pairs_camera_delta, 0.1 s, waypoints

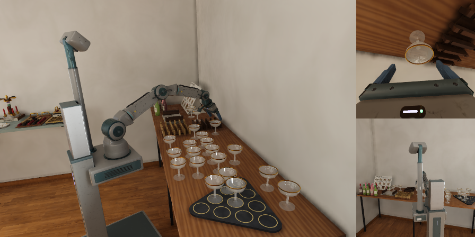R 290 -12 1826, 47 72 52, -53 -24 81, 110. Base. Camera 729, -6 -95 -31

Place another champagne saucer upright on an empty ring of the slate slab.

position x=+3 y=+7 z=+17 rotation rx=+0.6 ry=-0.6 rz=-0.5 | base forward=+0 left=+0 turn_left=+0.0
